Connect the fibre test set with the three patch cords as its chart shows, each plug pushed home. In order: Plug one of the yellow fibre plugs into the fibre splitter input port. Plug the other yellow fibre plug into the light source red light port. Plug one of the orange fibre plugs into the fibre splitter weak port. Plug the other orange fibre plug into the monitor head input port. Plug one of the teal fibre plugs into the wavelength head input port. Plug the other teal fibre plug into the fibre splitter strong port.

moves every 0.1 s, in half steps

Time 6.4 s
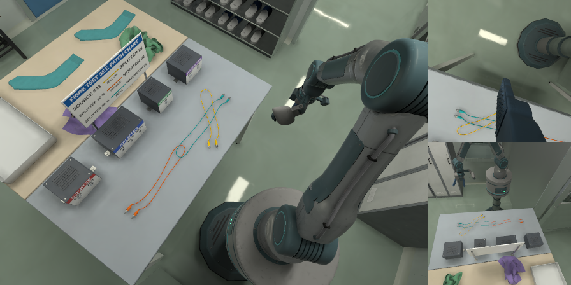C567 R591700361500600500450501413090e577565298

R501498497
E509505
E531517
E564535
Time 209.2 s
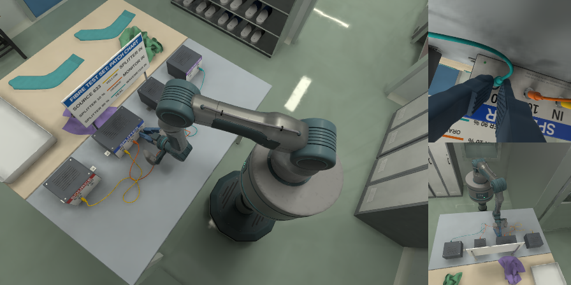C567 R429760363421540547449500414010e485639331

hold
hold
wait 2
R503496501496498498500
R501496502494498494500
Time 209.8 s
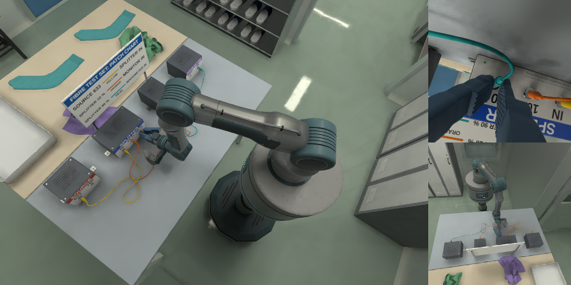C567 R429760363421542545450500413010e486639332

R501496502494496490500
R499496503493496488500
R499496503493496488500
R499496503495496491500
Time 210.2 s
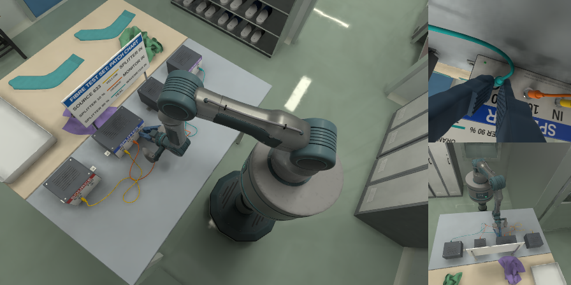C567 R428760363424550542452500412010e487633334

hold
hold
hold
R499496503502500504500
R496494505506502511500
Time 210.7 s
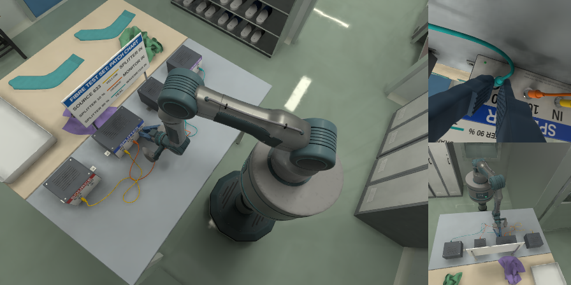C567 R428760363424551541453500412010e487632335

R492492507509502516500
R490490507509500516500
R487488509507500512500
R485488510
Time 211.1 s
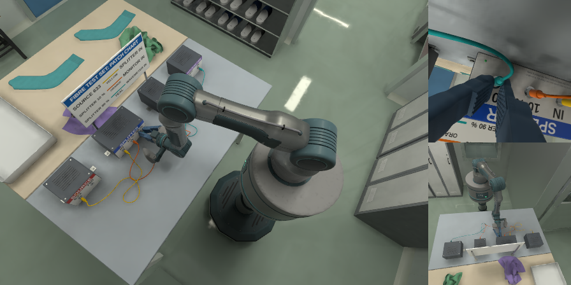C567 R428759364421544543452500412010e486637334

R482488512
R480490513
R479490516
R476490518
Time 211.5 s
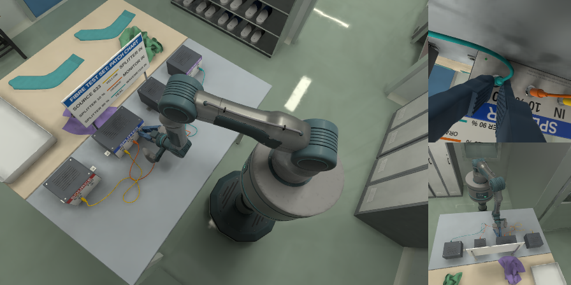C567 R427759364420542543452500412010e486637334

R501498502500500500500
hold
hold
hold
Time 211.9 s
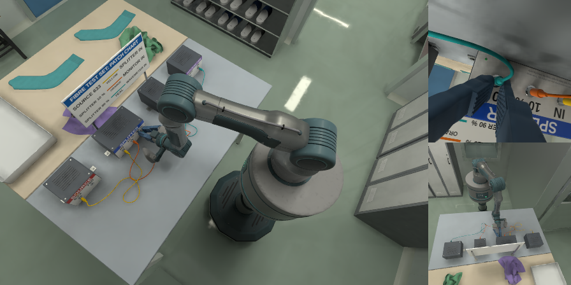C567 R427759364420542543452500412010e486637334

hold
hold
R501498502
R503498501
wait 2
R503498501500500500510
R504498500500500500505
hold
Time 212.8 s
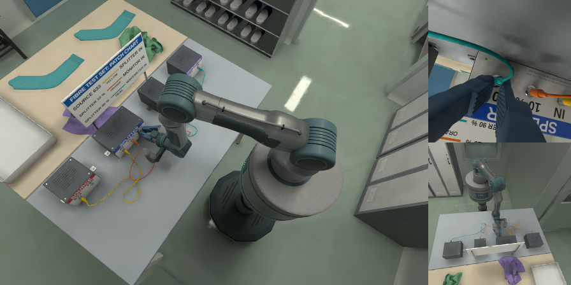C567 R427759364420542543452500412010e486637334

hold
hold
hold
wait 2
R503498501499500498500
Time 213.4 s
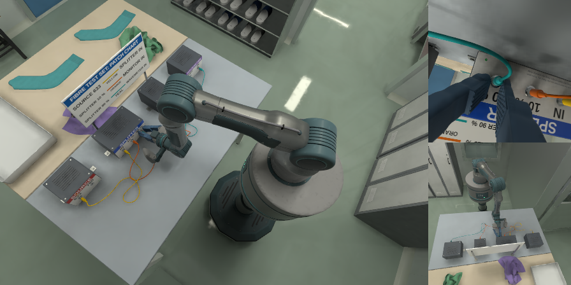C567 R428759364420542543452500412015e486637334

R504498500495500496500
R504500500493502490500
R505500497493502488500
R505500497494500490500
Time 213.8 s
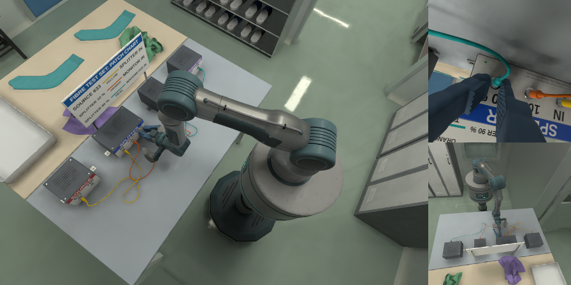C567 R428760363424550542452500412015e487634334

R506498499496500493500
R504498500497500495500
hold
hold
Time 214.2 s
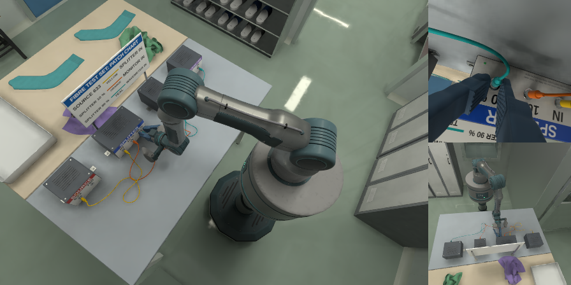C567 R428760363425553541452500412015e487631334

hold
R503496501500500500485
hold
hold
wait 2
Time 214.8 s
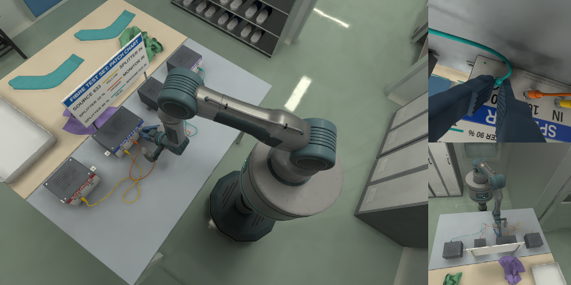C567 R428760363425553541452500412010e487631334

hold
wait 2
R502496504501500502500
R498496505502496504500
R495494507502496504500
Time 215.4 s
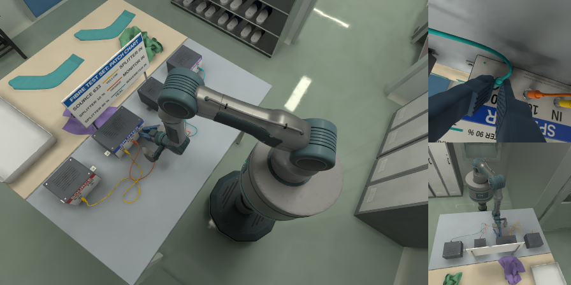C567 R428760363424552540453500412009e488632335

R491492509502498504500
R488492511502500504500
R486494512
R484492513
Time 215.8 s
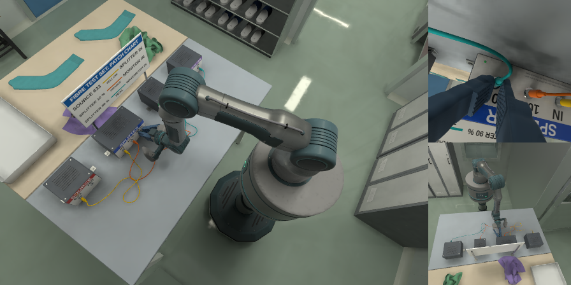C567 R428760364424552539454500411009e488632336

R481492515
R478490518
R501496502501500502500
R501496502502500504500
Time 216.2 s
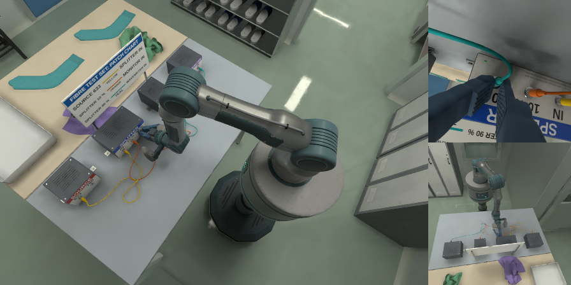C567 R428759364424552539454500411009e488631336

hold
hold
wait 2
R500494500502500504500
R502494499
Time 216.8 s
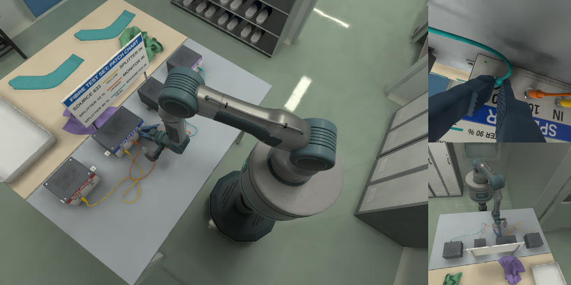C567 R428760364424551539454500411009e488632335

hold
hold
R502496499501498502510
R502496499501498502508
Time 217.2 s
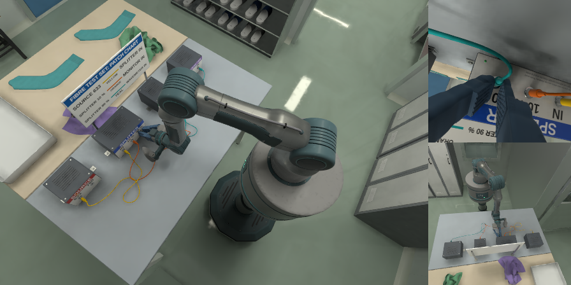C567 R428759364423550540454500411009e487633335

R503496501500500500500
hold
hold
hold
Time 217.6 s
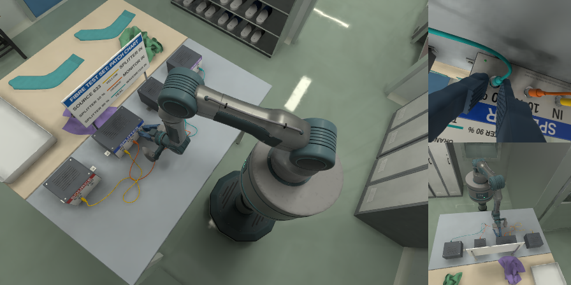C567 R428759364423550540454500411017e488632335

hold
hold
R506490499
R507478496
R517464489
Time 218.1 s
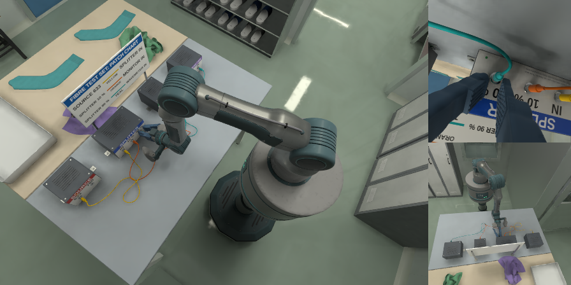C567 R429757363423550540454500411017e488631335

R532452479
R551442469
R565434460
R574430455
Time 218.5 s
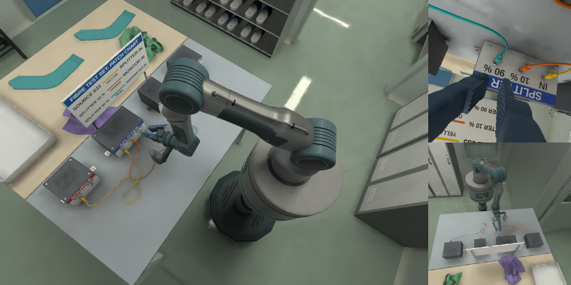C567 R440745356423550539454500411017e490619331

R575428454
R571430454
R565432460
R552444466
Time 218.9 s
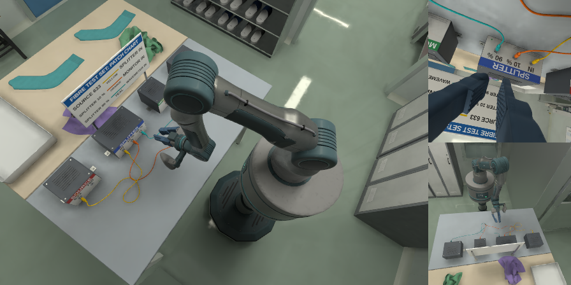C567 R454730347423550540454500411017e495605323

R536462479
R520478487
hold
R504496500
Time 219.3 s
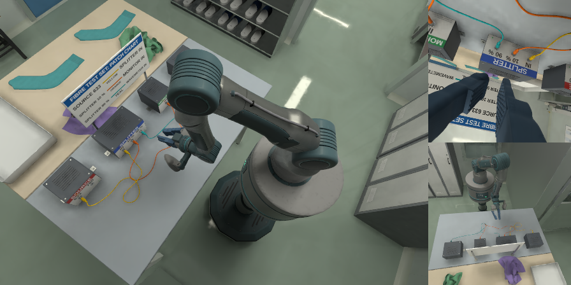C567 R457727344423550540454500411017e497600320

hold
hold
hold
hold
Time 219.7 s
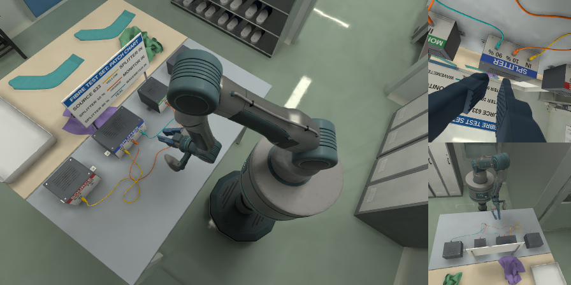C567 R457727344423550540454500411017e497600320

hold
hold
hold
hold
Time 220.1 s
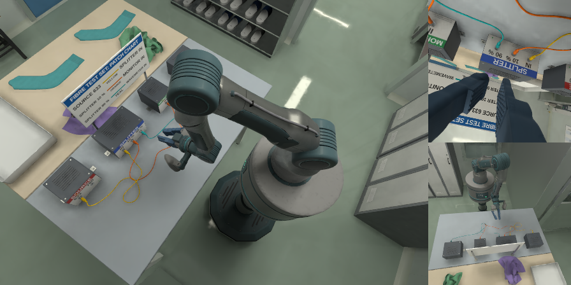C567 R457727344423550540454500411017e497600320

done
